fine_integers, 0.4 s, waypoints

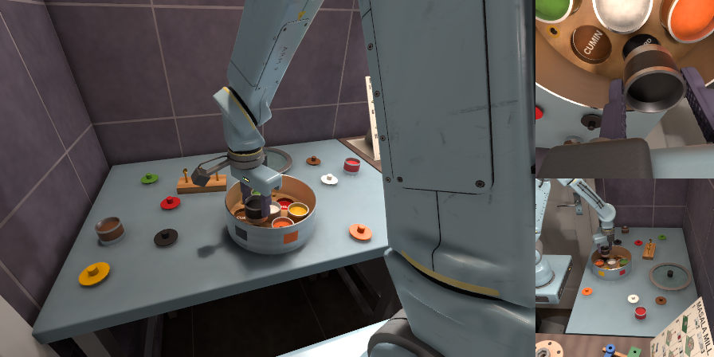R 425 111 90, -1 -1 -100, -88 -47 1, 47. Camera 17 188 402, 81 -24 -53, -28 -96 0
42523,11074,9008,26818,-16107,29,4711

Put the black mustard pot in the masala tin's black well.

42465,11856,5950,26845,-16139,-9,3787
